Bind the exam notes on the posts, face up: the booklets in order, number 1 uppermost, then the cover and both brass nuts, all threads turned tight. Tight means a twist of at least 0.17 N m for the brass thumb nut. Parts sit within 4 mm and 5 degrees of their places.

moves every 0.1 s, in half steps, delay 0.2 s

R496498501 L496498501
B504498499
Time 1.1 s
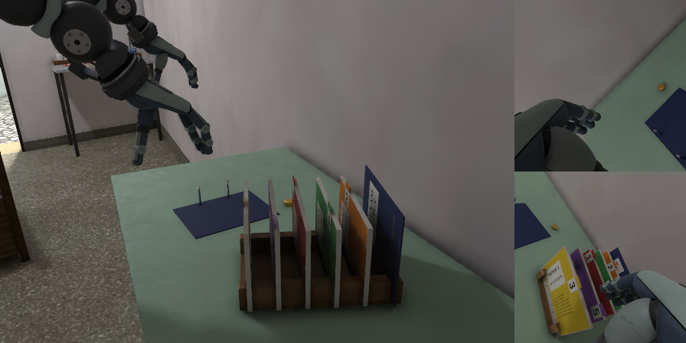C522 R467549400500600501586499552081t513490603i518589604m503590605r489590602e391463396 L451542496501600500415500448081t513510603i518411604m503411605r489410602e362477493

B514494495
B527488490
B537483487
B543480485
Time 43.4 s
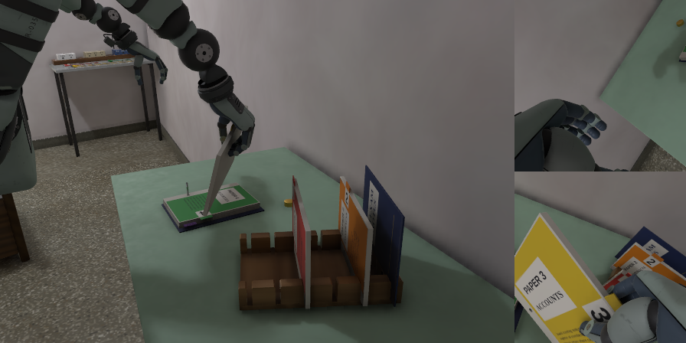C522 R485565453468590530593536493003t513530604i517546605m503545605r489545601e443474389 L419551572500600500402500479050t513492605i518430605m503429605r490429602e354470521

R481536536517518528500
R482532532515520527500
R483532528515520527500
R484530526515522527500
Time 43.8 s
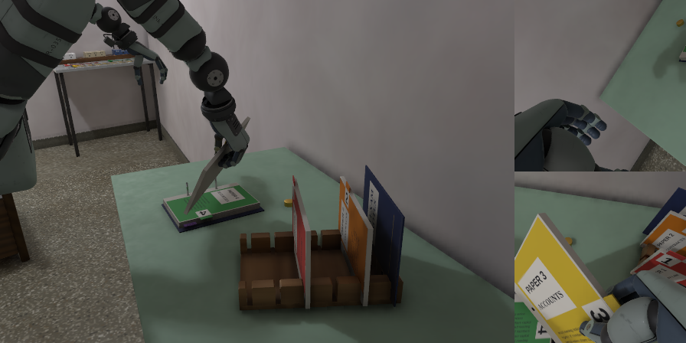C522 R479574463454574549580559487003t513530604i517546605m503545605r489545601e454484391 L419551572500600500402499479050t513492605i518430605m503429605r490429602e354470521

R487528521513522527500
R490526518513522527500
R492528514511524526500
R492526514508524528500t500514495m501494497
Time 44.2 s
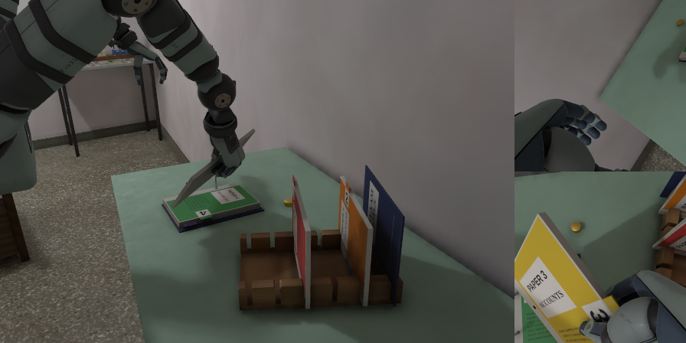C522 R477580469449560562565574482003t513530604i517546605m503545605r489545601e460490391 L419551572500600500402499479050t513492605i518430605m503429605r490429602e354470521

R494526513508524528500
R495526511509524526500
R497524510509524526500
R498524508508524528500
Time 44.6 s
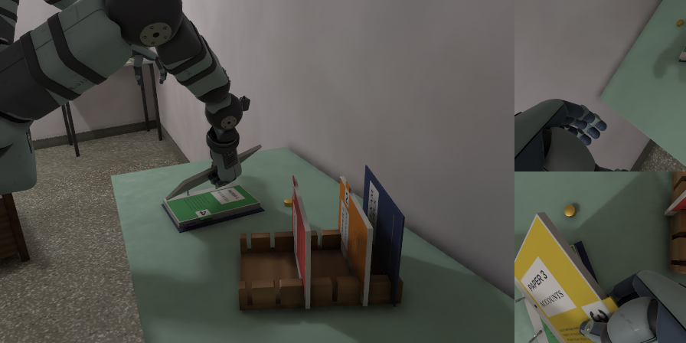C522 R476587473452543576542588477003t513530605i517546605m504545605r489545601e467501389 L419551572500600500402499479050t513492605i518430605m503429605r490429602e354470521

R496524505507524525500
R497514503506514514500
R498502499503504505500
hold
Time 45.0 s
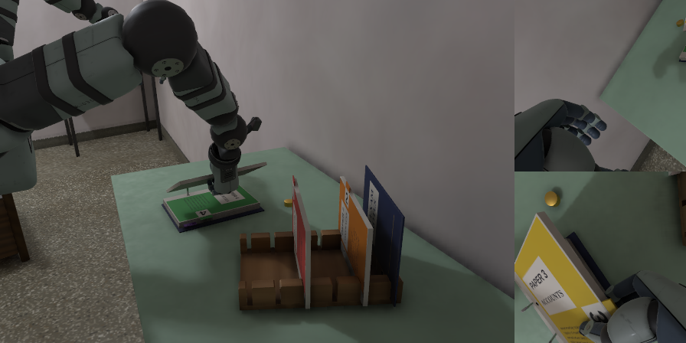C522 R476591475458532585523594476003t513530605i517546605m504545605r489545601e470508387 L419551572500600500402499479050t513492605i518430605m503429605r490429602e354470521

hold
R489510517513500506500
R481522536528500512500
R479526542531498516500
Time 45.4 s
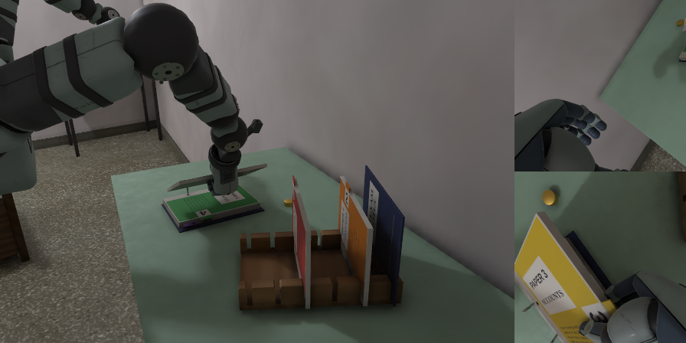C522 R475591476458529586522595478003t513530605i517546605m504545605r489545601e470509386 L419551572500600500402500479050t513492605i518430605m503429605r490429602e353470521

R482524540529498515500
R482524532520500510500
R486522519510502503500
R491512510504500501500
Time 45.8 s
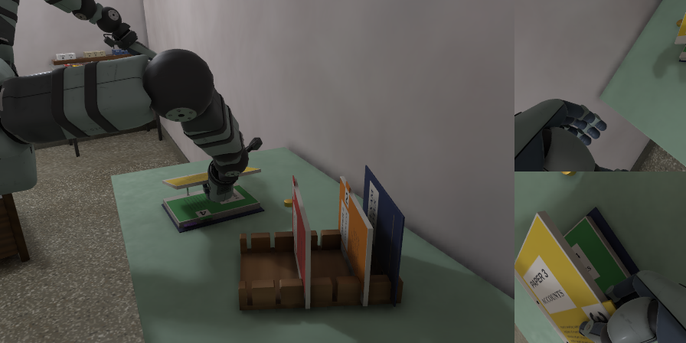C522 R471597485455506589511599499003t513530605i517546605m504545605r489545601e474523388 L419551572499600500402499479050t513492605i518430605m503429605r490429602e354470521

hold
hold
hold
R499504496504502501500
